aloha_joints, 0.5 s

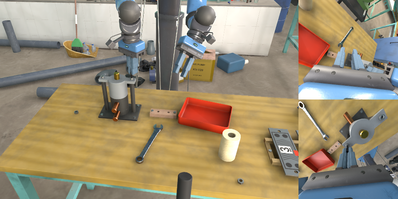R joints -34 46 52 0 -98 -132, 582 127 207, 0 0 -100, -24 -97 0, 5. L joints 21 3 114 23 -81 -160, 558 312 229, 65 -15 -74, 42 -75 52, 24. Torso joints 831. Base. Camera 1307 555 662, -73 -36 -58, -43 90 -2
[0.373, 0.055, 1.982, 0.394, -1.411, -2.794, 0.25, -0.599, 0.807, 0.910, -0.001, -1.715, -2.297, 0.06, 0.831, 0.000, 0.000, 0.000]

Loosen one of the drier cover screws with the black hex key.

[0.373, 0.055, 1.983, 0.394, -1.411, -2.793, 0.25, -0.589, 0.792, 0.950, -0.002, -1.737, -2.926, 0.00, 0.831, 0.000, 0.000, 0.000]
